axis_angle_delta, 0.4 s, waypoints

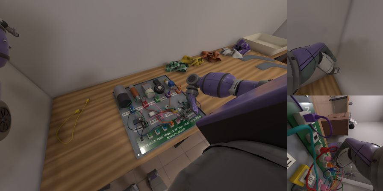R 224 -342 910, 2 77 -64, -100 4 1, 0, tips 15 39 123, 16 54 125, 6 44 71, -10 40 63. L 701 225 1283, 66 -16 -73, -24 -97 0, 13, tips 15 -27 125, 15 -66 125, 6 -43 74, -10 -40 66. Base. Head -28 50. Camera 97 -36 1409, 57 -30 -76, -47 -88 0

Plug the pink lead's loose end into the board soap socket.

right position: 0.4 -0.1 -1.4; thumb: 0.1 1.2 -0.4; index: 0.2 -1.2 -0.5; middle: 0.0 0.0 -0.4; ring: 0.0 0.1 -0.4
left position: 0.0 0.0 0.0; gripper: 1.3; thumb: 0.0 0.0 0.0; index: 0.0 0.0 0.0; middle: 0.0 0.0 0.0; ring: 0.0 0.0 0.0
base: 0.0 0.0 0.0
